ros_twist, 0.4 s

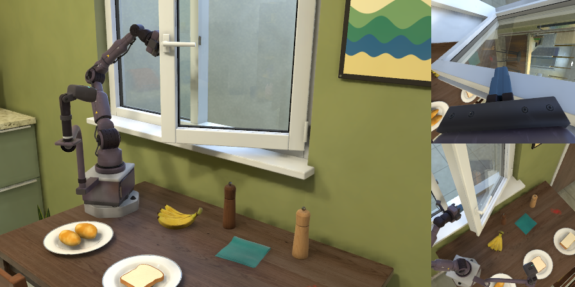R 265 72 676, 86 -20 -47, 45 -13 88, 0. Camera 680 -1630 802, -13 95 -28, 99 14 2

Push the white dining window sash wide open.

twist: {linear: {x: -0.010, y: -0.213, z: -0.017}, angular: {x: 0.12, y: -0.04, z: -0.16}}
gripper: {position: 0.000}
